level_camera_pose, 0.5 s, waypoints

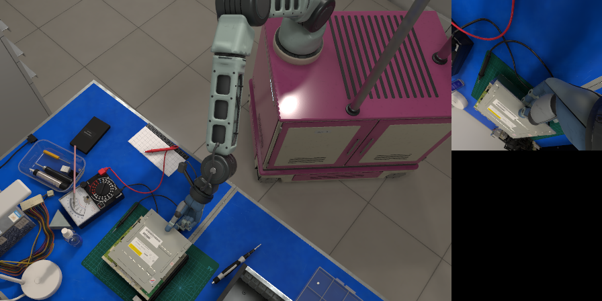R -88 1047 292, -64 5 -77, 2 100 4, 0, tips 13 35 103, 20 43 105, 5 42 105, -9 36 47, -18 36 43. Camera 1098, 5 89 45, 100 -6 0
R478762323436505423502600504000t500500500i500500500m500500500r500500500l500500500

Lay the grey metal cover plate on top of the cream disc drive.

R478762323436508423504600507000t501511496i499495498m500494497
